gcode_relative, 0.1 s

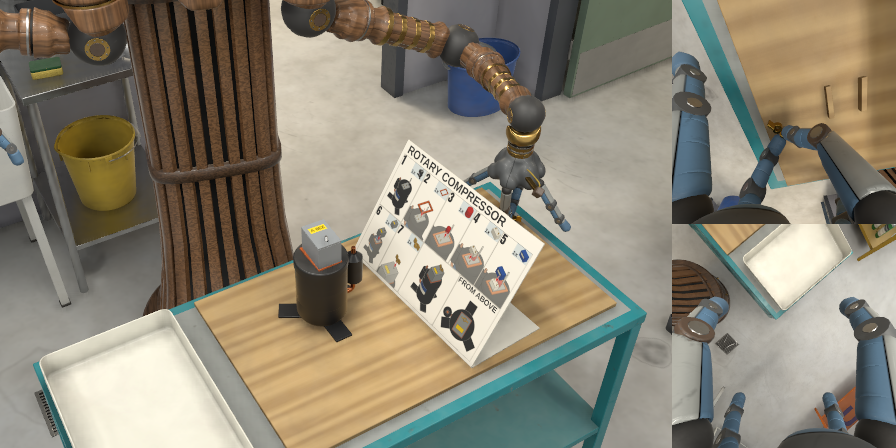R 532 -512 444, 25 13 -96, 37 -93 -3, 195, tips 0 -110 179, 109 0 179, 0 109 179, -109 0 179. L 445 642 42, 0 0 -100, 71 -70 0, 0, tips 0 9 178, 138 0 164, 0 -10 179, -142 0 161. Base. Camera 1860 -166 1359, -73 19 -65, 26 97 -1

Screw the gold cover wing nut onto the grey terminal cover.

T2 G91 G1 X0.4 Y0.2 Z19.5 A0.6 B-1.2 C0.5 S0.0
T2 M100 (thumb) 0.0 -1.2 0.3
T2 M100 (index) -1.9 0.0 1.4
T2 M100 (ring) 2.6 0.0 2.4
